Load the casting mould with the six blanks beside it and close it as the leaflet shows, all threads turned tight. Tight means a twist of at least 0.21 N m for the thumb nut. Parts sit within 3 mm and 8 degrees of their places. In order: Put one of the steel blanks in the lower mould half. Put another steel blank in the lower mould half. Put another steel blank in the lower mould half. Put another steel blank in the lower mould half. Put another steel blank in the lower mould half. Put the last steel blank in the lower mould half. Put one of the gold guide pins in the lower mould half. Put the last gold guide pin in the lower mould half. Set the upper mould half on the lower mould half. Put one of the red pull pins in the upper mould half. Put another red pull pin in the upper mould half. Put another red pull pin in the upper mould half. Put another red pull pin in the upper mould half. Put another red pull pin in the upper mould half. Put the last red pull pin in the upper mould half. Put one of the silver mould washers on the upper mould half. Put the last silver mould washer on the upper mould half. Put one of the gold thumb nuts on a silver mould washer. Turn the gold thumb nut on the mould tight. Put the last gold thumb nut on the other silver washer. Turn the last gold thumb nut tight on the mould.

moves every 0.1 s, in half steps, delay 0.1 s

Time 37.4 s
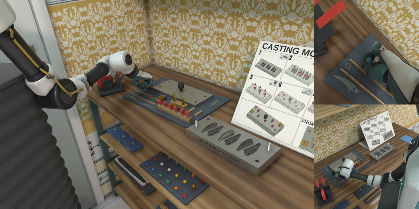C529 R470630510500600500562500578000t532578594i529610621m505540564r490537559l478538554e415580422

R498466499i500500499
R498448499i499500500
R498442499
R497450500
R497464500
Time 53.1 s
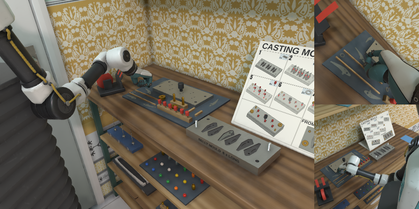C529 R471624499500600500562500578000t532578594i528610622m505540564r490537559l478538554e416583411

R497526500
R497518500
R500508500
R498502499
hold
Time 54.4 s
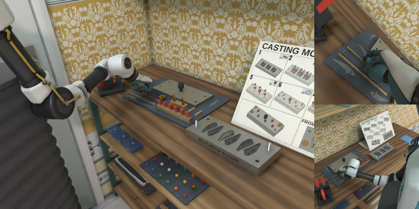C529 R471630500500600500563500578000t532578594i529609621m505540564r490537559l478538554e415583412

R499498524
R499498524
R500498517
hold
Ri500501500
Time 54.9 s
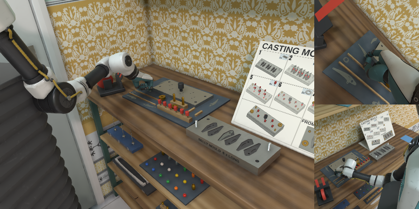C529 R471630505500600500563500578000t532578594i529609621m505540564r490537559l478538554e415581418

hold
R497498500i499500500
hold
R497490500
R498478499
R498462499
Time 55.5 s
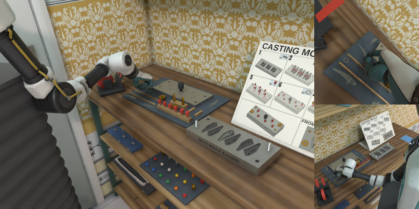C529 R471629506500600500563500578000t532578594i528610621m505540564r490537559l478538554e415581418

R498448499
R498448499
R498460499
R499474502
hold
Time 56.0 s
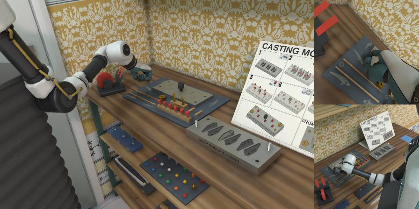C529 R471618505500600500563500578000t532578594i528610621m505540564r490537559l478538554e416581418

hold
hold
Rt500498502
Rt499485515i496499501m500500502
Rt494456530i491497502m500501505r500501501l500500501
Rt489430528i491496503m501502507r500501503l501500502
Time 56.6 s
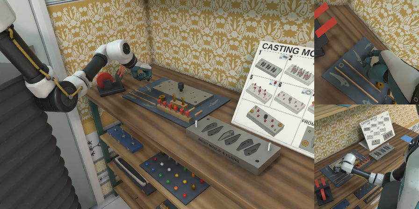C529 R471618506500600500562500578000t532574599i527610621m505540564r490537559l478538554e416581419

Rt487433514i492496502m501501506r500502506l501501504
Rt488453500i495498501m500502505
Rt493475495m500502504
hold
Rm500501501r500501501l500501501
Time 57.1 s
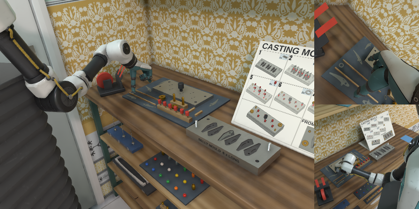C529 R471618506500600500562500578064t517495625i516606624m506542573r490539564l479538558e416581419

R500496507502504501500t499514501i499489501
R504498521504512501500t500517499i500488501
R511500538504524501500t500515496i500488499
R516504555505532504500t500511489i500488489
R518506566508536503500t501511485i501487483
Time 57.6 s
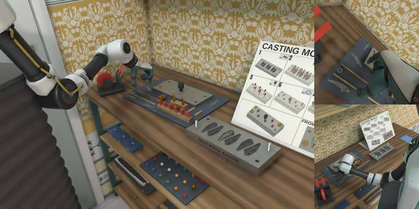C529 R472618510499600502570499572048t515505622i515592625m506544574r490540566l478539559e416579423

R519508564508538503500t501512487i501489485
R514512548505530504500t501513493i501490493
R506518525503514502500i501490498
R501518506503504500500t501508500i501493500
Rt500500499i500499499m500500498r500500499l501500499
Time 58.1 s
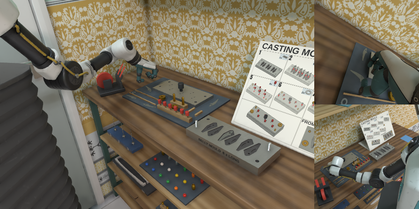C529 R477622524496600507586500551020t517523607i517572608m506544574r490540566l478539559e417572439

Rt500498500i501496500m500499500r500500501l501500500
Rt500501500i500498500m500500501r500500501
Rt500499499i501495499m500500499r500500499l500500499
Rt500503500i500497500m500501500r499500500l500500501
Rt500504500r500500501
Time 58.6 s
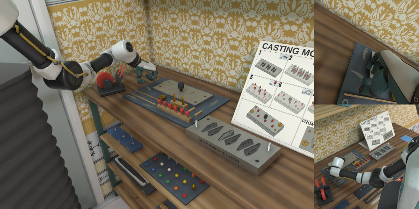C529 R477624524497600508586499550015t517525607i517567608m506543574r490540566l479539559e417572439

Rm500500501r500500501l500500501
Rt500499500
Rt500501499i500497499m500500499r500500498l500500498
Rt500502500i500499500m500500501r500500499l500500499
Rt500502499i500498499m500500499
Rt501501500i500501500m500500501r500500501l500500501
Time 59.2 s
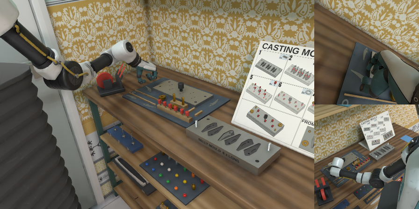C529 R477624524497600508586499550009t517529606i518563607m506544574r490540565l478539559e417572439

R497508500498502499500
R497522500t500500501i500501501
R497530500
R498532499
R498528499500500500500
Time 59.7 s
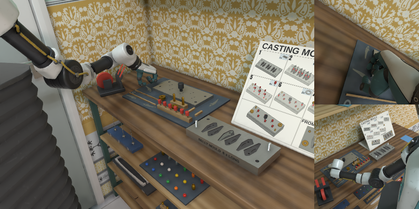C529 R477628525498600507587499550009t517530607i518564608m506543574r490540566l478539560e417571440

R498520499
R498508499
hold
hold
R498500499
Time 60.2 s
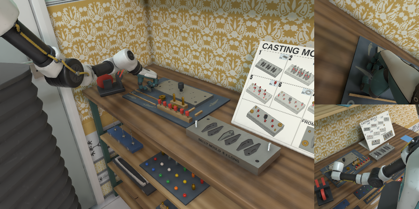C529 R477633524497600507587499550009t517530606i518564608m506543574r490540566l478539560e417570440

R498500499499500502500
hold
hold
Rt500505500i500495500
hold
Ri500495500
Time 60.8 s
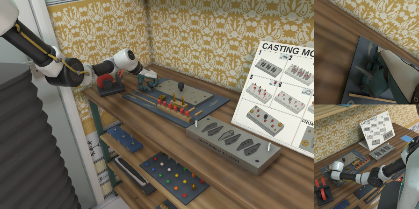C529 R477633525497600506587500550009t517530606i518564608m506543574r490540566l478539560e418570441

Ri500495500
Rt500497500i500495500
Ri500497500
Rt500500499i500498499m500500499r500500499l501500499
Rt501504498i501497498m500500497r500500497l501500497
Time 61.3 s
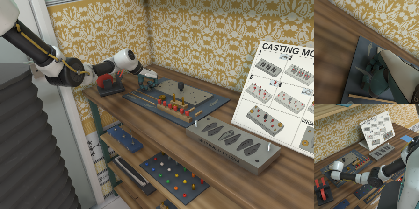C529 R477633525497600506587500550003t517532606i518557608m506543574r490540566l478539560e418570441

Rt501504499m500500497
Rm500500497r500500497l500500497
Rm500500497r500500497
Rm500500497l500501498
Rm500500497r500501498l500501498
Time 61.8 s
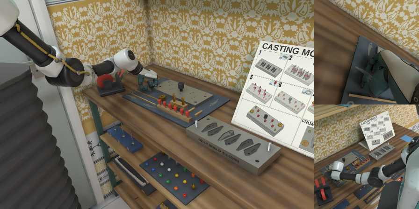C529 R477633524497600506587500550002t518534606i519558608m506544571r490540562l479539556e418570441

hold
hold
R497490498t500502499m500501499r500501499
R496484499
R497476500
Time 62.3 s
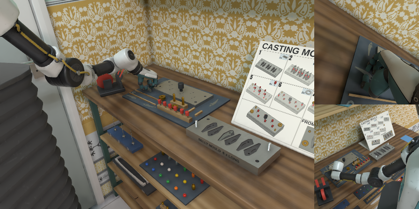C529 R477633524497600506587500550002t518534606i519558608m506544567r490541560l478540554e418570441

R498472499
R498472499
R498476499
R497482500
hold
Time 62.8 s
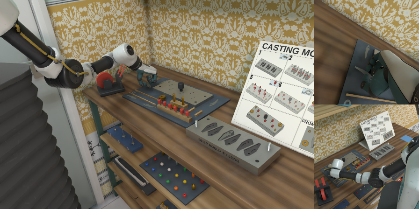C529 R477627524497600506587500550003t518534606i519558608m506545566r490542559l478540554e417571440

hold
R498496499
R498492499
R500476493
R506458485500504500500
R519446464500510500500
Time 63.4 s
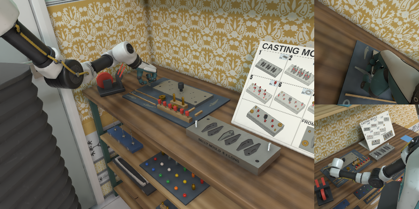C529 R477625524497600506587500550003t518534606i519558608m506545566r490542559l478540554e417571439

R532444441497516500500
R545454421497522500500
R551472413497524500500
R553486410497524500500
R553492410497526500500
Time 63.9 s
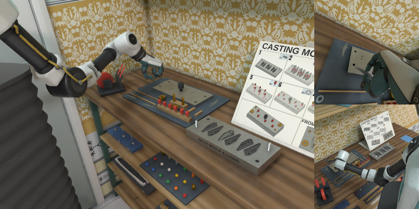C529 R485614510497600505593500537003t518534606i519558608m506545566r490542559l478540554e423575429

R553496410497526500500
R552496411498524499500
R553496410498524499500
R552496411497526500500
R553496410497526500500
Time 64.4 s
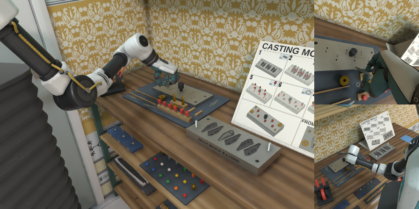C529 R502613483499600504599501512003t518534606i519558608m506545566r490542559l478540554e434577411

R553496410498524499500
R552496411498524499500
R553496410497526500500
R553496410497526500500
R553496410498526499500
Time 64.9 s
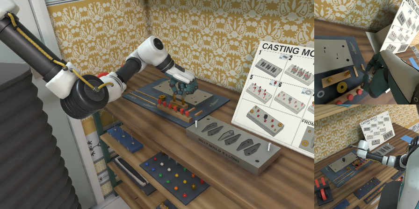C529 R516613461499600503600501491003t518534606i519558608m506545566r490542559l478540554e447571393

R552498411498524499500
R555496411498524499500
R555496411498526499500
R553496410498526499500
R553496410498526499500
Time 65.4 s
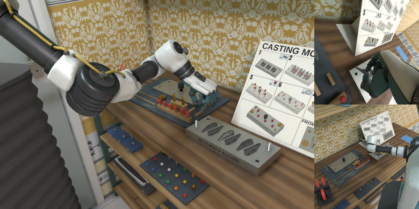C529 R533613434501600502594500465003t518534606i519558608m506545566r490542559l478540554e459558377

R552496411498526499500
R552496411500524500500
R552496411500524500500
R554496413498526499500
R552502414498524499500
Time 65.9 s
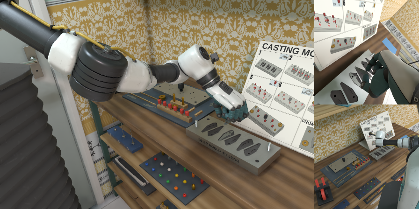C529 R548613409501600502583500444003t518534606i519558608m506545566r490542559l478540554e466545369

R544518428498520499500
R531538446497516498500
R512546471
R499540492498502499500
R496520502
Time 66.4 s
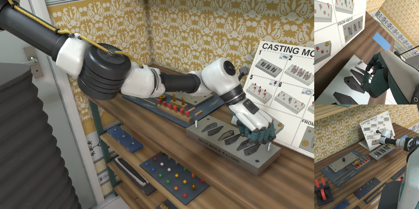C529 R559619392502600500572499431003t518534606i519558608m506545566r490542559l478540554e466550378

R495504504
hold
hold
hold
hold
R494494501
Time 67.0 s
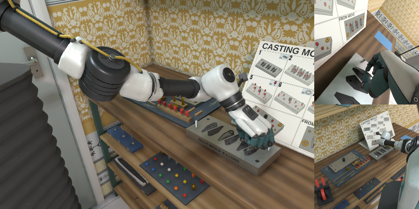C529 R559624392502600500572498431003t518534606i519558608m506545566r490542559l478540554e465552382

R493494502
hold
hold
hold
R496504499
R497512498500500503500
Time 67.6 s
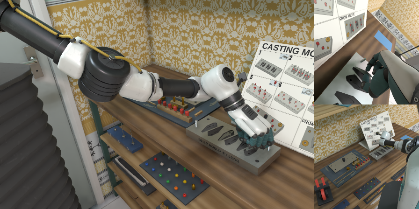C529 R558624392502600500572498431003t518534606i519558608m506545566r490542559l478540554e465552381

R497514500
R496510502
R494504501
hold
hold
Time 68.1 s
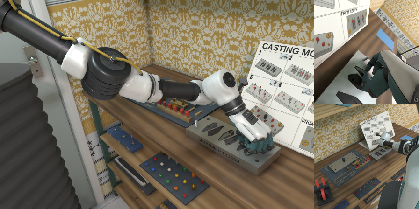C529 R559627392501600500572500431003t518534606i519558608m506545566r490542559l478540554e465554386

hold
Ri500498500
Rt500501500i500499500
Rt500499500i500501500
Rt500496501i500503499
Rt500495501i500505500
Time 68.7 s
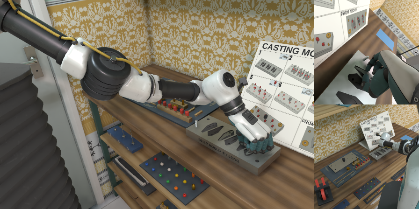C529 R558627392501600500572499431003t518533607i519557608m506545566r490542559l478540554e465554386

hold
Rt500497500
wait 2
Rt500499500
hold
Ri499500500
hold
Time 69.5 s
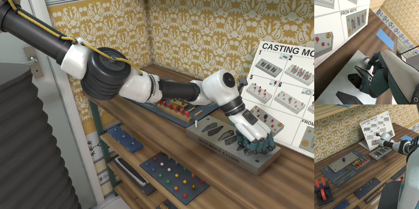C529 R558627392501600500572499431010t518528606i519562608m506545566r490542559l478540554e465554386

R497492500
R496482499
R496470499t500502500i500501500m500500501r500500501l500500501
R496466499m500499504r500499503l500499502
R497468500i500501500m500499505r500499505l501498503
R497480500m500499505r500499505l501499503
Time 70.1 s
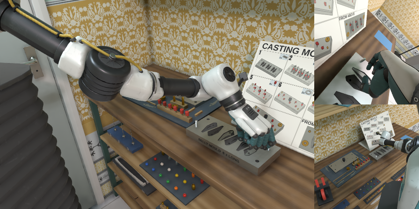C529 R558623392501600500572499431009t518530606i518563608m506544569r490541561l478540555e465552381

Rm500500504r500500502
Rr500500502l500500502
hold
Ri500501500
Rt512506502i499506504m500500505r500499501
Rt535522500i497531511m498511532r499500517l500499504
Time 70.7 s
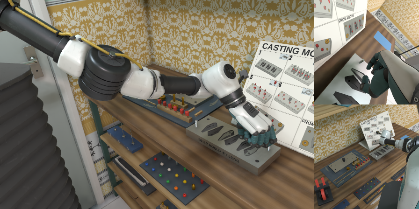C529 R559621392501600500572499431009t518530606i518564608m506543574r490540566l479539559e466551380

Rt545540489i501559503m497554551r496526548l497507529
Rt534552475i505566485m498597528r493578546l487543544
Rt506552467i508540483m500595492r493597514l477575524
Rt490536474i508515490r496574483l484570498
Rt491517485i506506495m501512491r500523488l494534489
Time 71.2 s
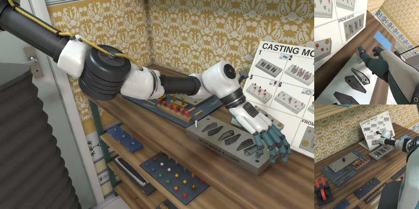C529 R559622392501600500572499431034t569586586i521636604m504634618r483611619l463579605e466551380

Rt493504499i504501500m500491507r501503497l499511492
Rt495493510i503493507m500450522r502472515l500495504
Rt490485517i502479516m501406498r505423507l508461513
Rt481480517i502475517m501409456r506405466l517427493
Rt479483511i501481511m500447442r505436441l517433460
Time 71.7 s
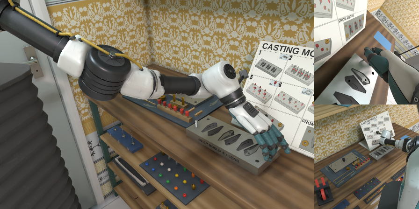C529 R559621392501600500572499431000t551592587i528625613m505569619r487578619l461588604e466551380

Rt487491504i500489505r502480451l519469452
Rt494497500
Rt499498502i500498501m501500494r500501495l499500491
R492494501500502500500t500498502m501501495r500501497l500501497
R477492500500506500500t500498501m500501497
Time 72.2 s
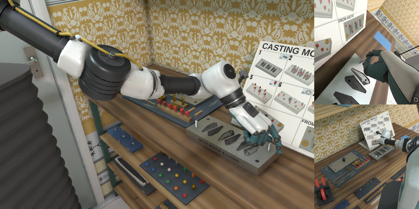C529 R558621392501600500572499431000t533579595i529610621m505540566r490538560l478537556e466551380

R459488501500510500500t500499499r500500499
R438484513500514500500
R421482525500518500500
R417482543500518500500
R425482559502516501500
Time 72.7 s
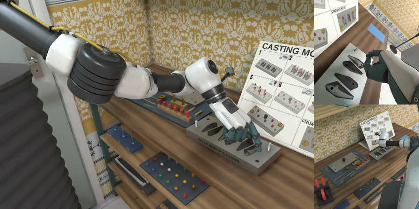C529 R544619396502600500563499422000t533578594i529610621m505540564r490538559l478538555e465546368

R437486567500514503500
R448488569499512502500
R461490555502510501500
R474492538502506501500
R487496518
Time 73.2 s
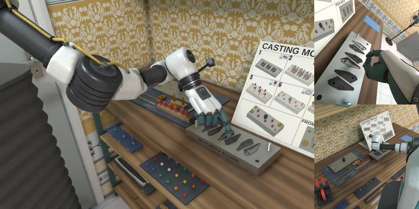C529 R530616412501600500554500416000t533578594i529610621m505540564r490538559l478538555e461553373

hold
hold
hold
R497496500
B500500504
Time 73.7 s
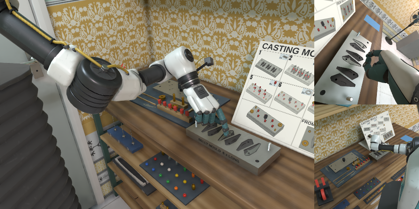C529 R529616413501600500554500416000t533578594i529610621m505540564r490538559l478538555e461555375

B500500516
B499500533
R499496502 B499501549
B499501559
B499501565
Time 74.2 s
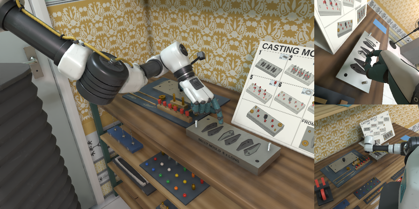C529 R528616428500600501561500421000t533578594i529610621m505540564r490538559l478538555e463555384

B499500565
B499500559
B499500549
B499501535
B500501517
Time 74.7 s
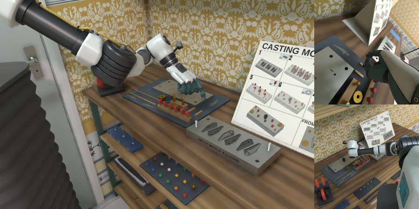C529 R519616466500600500577500437000t533578594i529610621m505540564r490538559l478538555e466555408

hold
hold
hold
hold
hold
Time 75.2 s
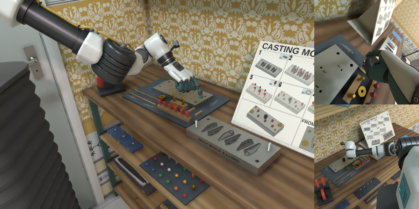C529 R517616471500600501579500439000t533578594i529610621m505540564r490538559l478538555e465555411

hold
R488480503500494500500
R476468506500484500500
R454472511500470500500
R436486515500458500500
R427494519500450500500
